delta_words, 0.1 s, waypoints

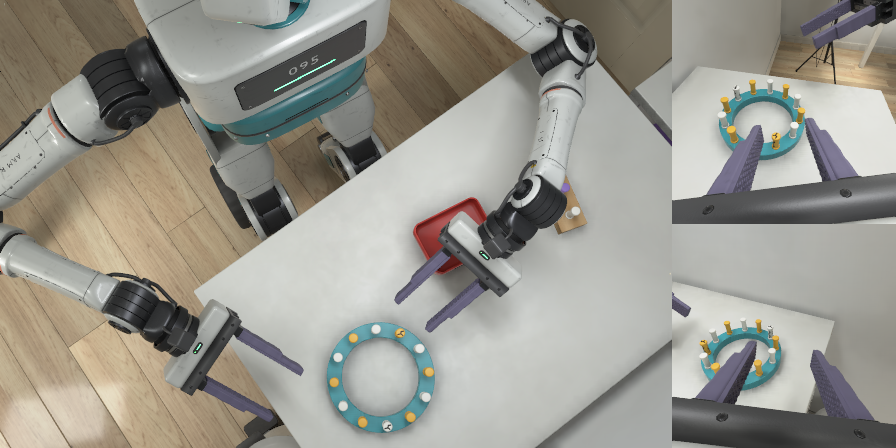R -98 1070 -44, 77 44 -46, -56 11 -82, 72. L 119 1095 81, -63 55 -55, -74 -18 65, 56. Base. Camera 1221, -1 98 20, 100 1 0

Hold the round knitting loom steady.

R right 40 down 20 away 10 tipaway 1 cw 1 tipleft 3 close 13 L left 10 down 10 near 15 tipaway 1 ccw 5 tipright 6 close 14 B500500500
